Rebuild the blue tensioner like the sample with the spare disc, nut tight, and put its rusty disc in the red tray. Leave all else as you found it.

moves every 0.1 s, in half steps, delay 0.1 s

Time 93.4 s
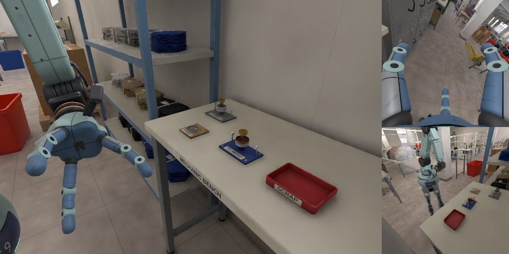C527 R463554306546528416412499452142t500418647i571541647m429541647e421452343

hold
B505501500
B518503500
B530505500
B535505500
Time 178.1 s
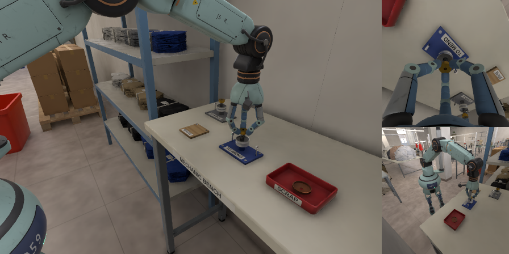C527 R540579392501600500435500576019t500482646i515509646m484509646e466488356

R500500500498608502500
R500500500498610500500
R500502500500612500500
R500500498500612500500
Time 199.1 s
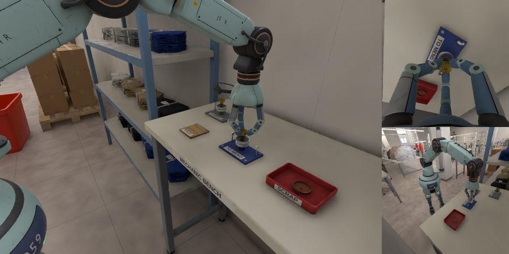C527 R540580392500600500591500541020t500483646i516509646m485510645e466488356

R502500500500610502500
R500498500498610500500
R500500500498610500500
R500500500498612500500
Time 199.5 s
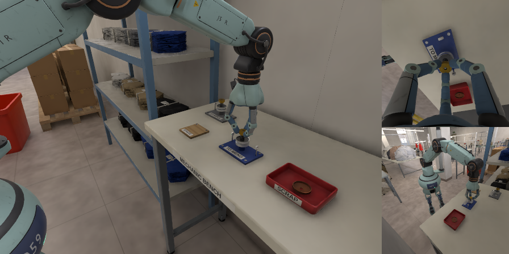C527 R540580392500600500592500460020t500483646i516508646m484510645e466489356

R500498498500612500500m515488491
R500500498500612500500
R500500498498610500500
R500498500498608500500
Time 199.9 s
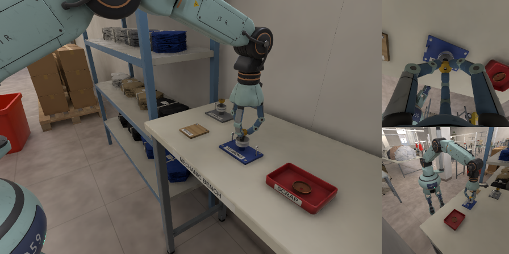C527 R540580392500600500531500405020t500482646i516508646m484509645e466489356

R500500500500610500500
R500500500500612500500
R498498500500610502500
R498500500498600502500t500512495i486493493m512491493
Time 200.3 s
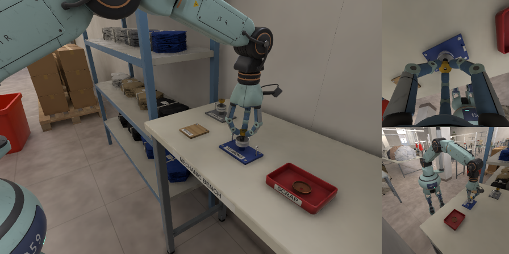C527 R540580392500600500451500413020t500483646i515508646m484509646e466489356

R500500500498562500500t500504498i495498498m504497498
R500498500500508500500t500499500i501501500m499501500
R500500500500454500500t500497500i503501500m497501500
R500500500500416500500t500495500i504502500m496502500
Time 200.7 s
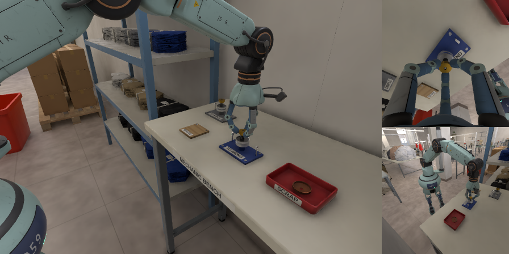C527 R540580392500600500428500431023t500481647i517510646m482510646e466489356

R498500500502400500500t500494500i505502500m495503500
R500500500502398500500t500496500i503502500m498502501
R500500500502396498500
R500500500500396498500
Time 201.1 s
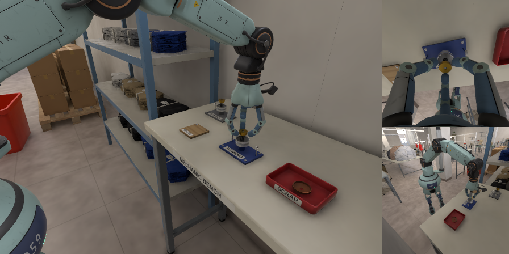C527 R540580392500600500504500400034t500475647i521512646m478512647e466489356

R500500500500398500500
R500500500500398500500
R500500500502398500500
R500500500502398500500
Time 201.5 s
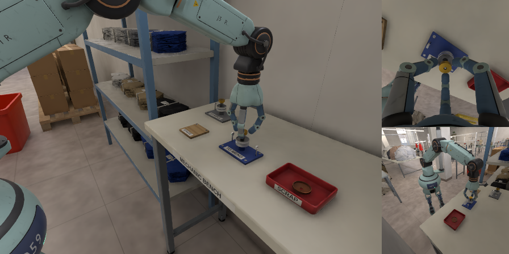C527 R540580392500600500566500425034t500475647i521512646m479512647e466489356

R500500500500398500500
R500500500500398500500
R500500500500396500500
R500500500500398500500
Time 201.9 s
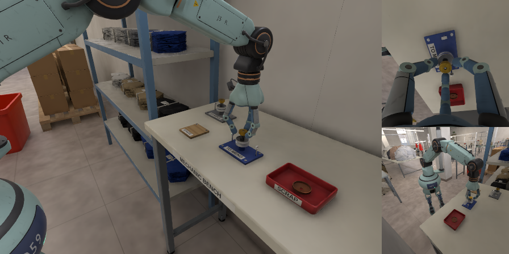C527 R540580392500600500600500493034t500475647i521512646m479512647e466489356

R500500500502398500500
R500500500502396500500
R500500500500398500500
R500500500500398500500
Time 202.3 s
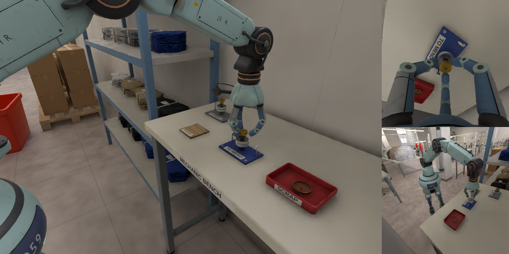C527 R540580392500600500576500565034t500475647i521512646m479512647e466489356

R500500500502398500500
R500500500502404500500t500505500i496498500m505497500
R500500500500436498500
R500500500500470498500t500505500m505497500
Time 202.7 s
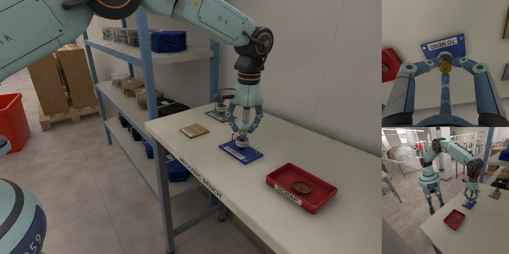C527 R540580392500600500515500599029t500477647i520511646m481511647e466489356

R500500500500490500500t500505500i496498500m505497500
R500500500t500505500m501499500
Rt500501500i499500500m502498499
Rt500506497i492496496m510494495
Rt500511494i486492492m516491491
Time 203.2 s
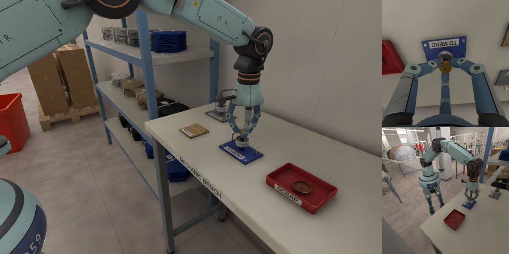C527 R540579392500600500507500600023t500481648i517510647m483510648e466489356

R500500500500504500500t500514493i484490491m519489489
R500498500500516500500i484491491
R500498500500552500500
R500498500500586500500
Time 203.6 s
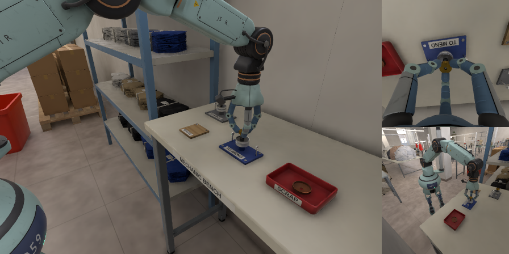C527 R540580392500600500512500599020t500482646i516509646m485509647e466489356

R498498500498604500500t500514493i483491490m518489489
R500498500498606502500t500516492i480489489m520488488
R500498500500606502500t500518491i478488487m523486485
R500498500500606500500t500518490i478488486m524486484
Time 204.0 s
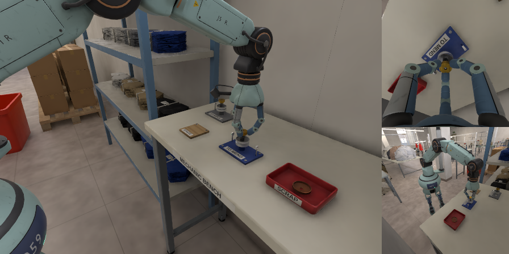C527 R540580392500600500574500567020t500482646i516509646m485509646e466489356

R500498500500608500500
R500498500500606500500
R500498500498606500500
R500498500498606500500
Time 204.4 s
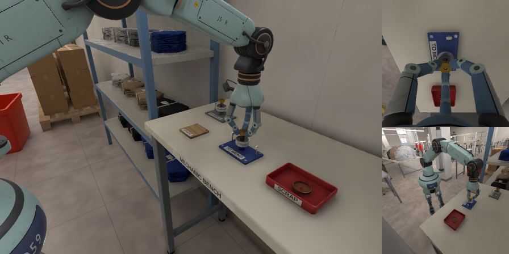C527 R540580392500600500600500493019t500483646i516509646m485509646e466489356

R500498500500606500500
R500498500500606500500
R500498500498606500500
R500498500498606500500t500513494i484492491m517489490
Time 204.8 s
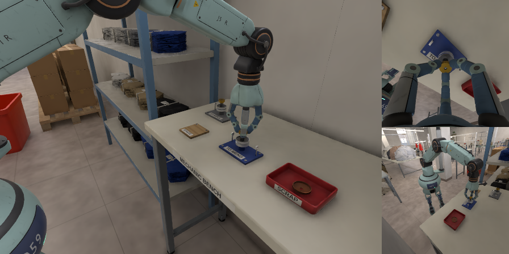C527 R540580392500600500564500423019t500483646i516509646m485509646e466489356

R500498500500594500500i484493492m516489491
R502498500500580500500
R502498500500574500500i483493491m516488490
R500498500500574500500t500515492i480492489m518486488
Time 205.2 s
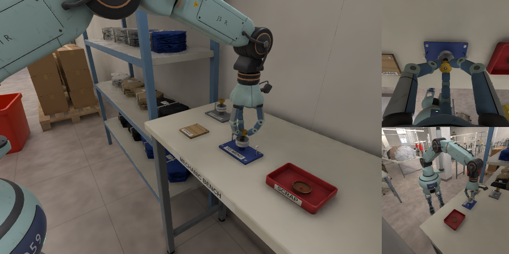C527 R540580392500600500499500400020t500482646i517508646m485510647e466489356

R500498498500572500500t500517491i477492488m520483486
R500500498498572500500t500513494i482496492m515485490
R500500500498572500500i481496491m515483489
R500500500500568500500t500516492i479496489m517482487
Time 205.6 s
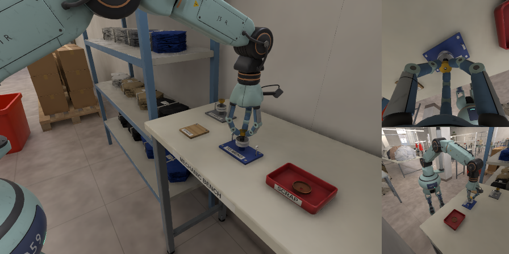C527 R540580392500600500447500415019t500483646i517506645m486511647e466489356

R500500498500544500500t500517491i476495487m519480485
Rt500518490i475494486m520479484
Ri475495486
hold
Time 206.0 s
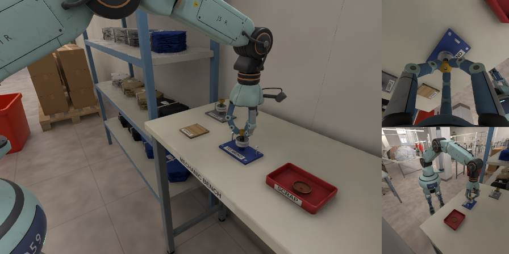C527 R540580392500600500423500436019t500483646i517506645m486511646e466489356

Rt500514493i482493491m517486489
R500498500t500505498i493499497m505494497
R500496500t500499500i501501500m499500500
R500496498t500497500i502502500m497501500
R500492498t500495500i503503500m495502500
R500478500t500483499i514510500m483507499
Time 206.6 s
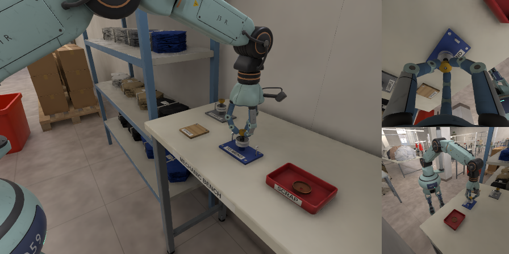C527 R540579392500600500423500436024t500480646i519507646m485513647e466489356

R498462500t500477500i518513501m478510500
R490450496502492492500t500483500m483507500
R480442491505482484500i508506500
R469436485507478480500i503503500
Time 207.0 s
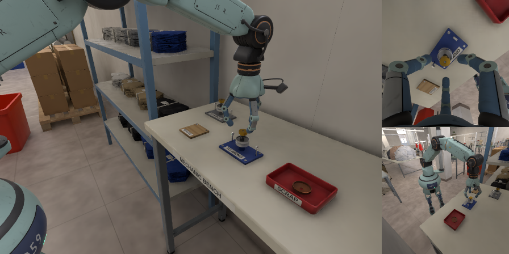C527 R539572392503600501424502435064t500459646i534518647m466521647e463483355

R459434480507478478500m499500500
R457436478505480478500
R457444480505480480500
R467460484505478480500
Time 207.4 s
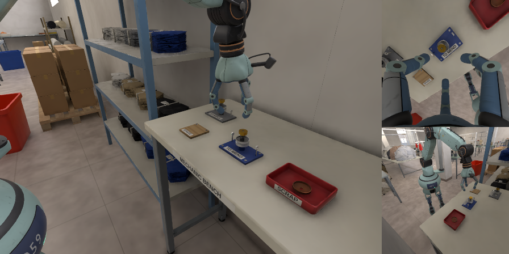C527 R532558388518598507438517424070t500457646i537521646m463522647e449463347

R477474487505480482500
R488488493505488488500
R498496498
hold
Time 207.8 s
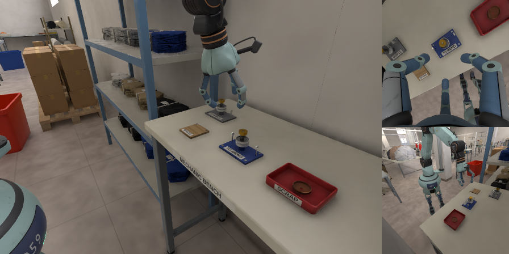C527 R526551385530594514452528417070t500457646i537521646m463522647e438453341

hold
hold
hold
hold
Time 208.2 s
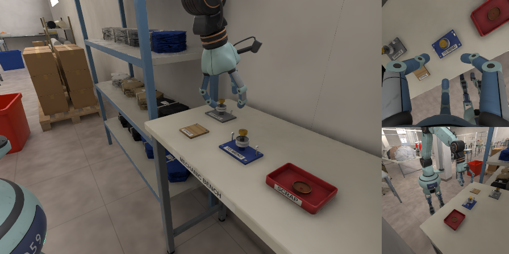C527 R526551385530594514452528417070t500457646i537521646m463522647e439453342

hold
hold
hold
hold
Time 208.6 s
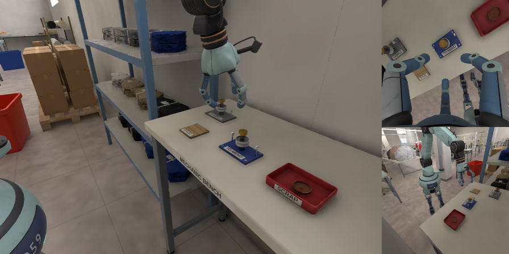C527 R527551385530594514452528417070t500457646i537521646m463522647e439453342

hold
hold
hold
hold
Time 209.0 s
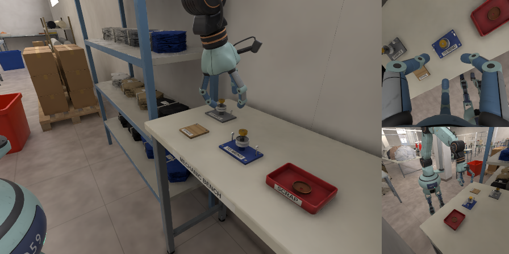C527 R527551385530594514452528417070t500457646i537521646m463522647e439453342

done
